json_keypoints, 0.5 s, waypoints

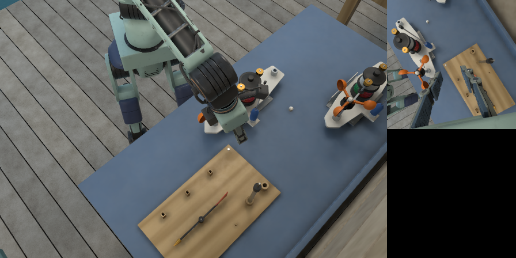R 533 129 278, -5 29 -95, 99 14 -1, 50. Base. Camera 867 -96 1004, -45 15 -88, 31 95 0
{"arm": {"points": [539.1, 94.1, 392.4, 498.1, 124.3, 278.3, 567.3, 134.1, 277.4]}, "base": [0.0, 0.0, 0.000]}

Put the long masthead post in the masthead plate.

{"arm": {"points": [642.9, 86.2, 363.6, 611.5, 130.7, 251.1, 681.2, 124.4, 250.9]}, "base": [0.0, 0.1, 0.000]}
